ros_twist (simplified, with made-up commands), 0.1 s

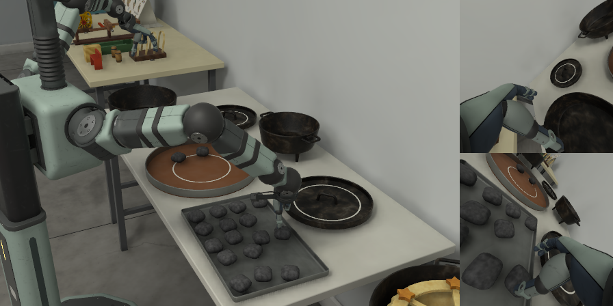R 471 -454 803, 0 0 -100, 67 74 0, 68, tips 12 -1 104, 20 80 106, 5 80 105, -8 34 56. L 564 395 1069, 1 0 -100, -100 -1 -1, 81, tips 13 11 103, 20 -89 104, 5 -89 105, -9 -34 56. Base. Camera -445 -1361 1675, 56 69 -46, 78 -63 0

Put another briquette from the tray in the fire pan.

right_twist: {linear: {x: -0.004, y: -0.031, z: -0.007}, angular: {x: 0.00, y: 0.00, z: 0.00}}
right_gripper: {position: 0.069}
right_thumb: {thumb_x: 0.000, thumb_y: 0.000, thumb_z: 0.000}
right_index: {index_x: 0.000, index_y: 0.000, index_z: 0.000}
right_middle: {middle_x: 0.000, middle_y: 0.000, middle_z: 0.000}
right_ring: {ring_x: 0.000, ring_y: 0.000, ring_z: 0.000}
left_twist: {linear: {x: 0.000, y: 0.000, z: 0.000}, angular: {x: 0.00, y: 0.00, z: 0.00}}
left_gripper: {position: 0.081}
left_thumb: {thumb_x: 0.000, thumb_y: 0.000, thumb_z: 0.000}
left_index: {index_x: 0.000, index_y: 0.000, index_z: 0.000}
left_middle: {middle_x: 0.000, middle_y: 0.000, middle_z: 0.000}
left_ring: {ring_x: 0.000, ring_y: 0.000, ring_z: 0.000}
cmd_vel: {linear: {x: 0.000, y: 0.000}, angular: {z: 0.00}}
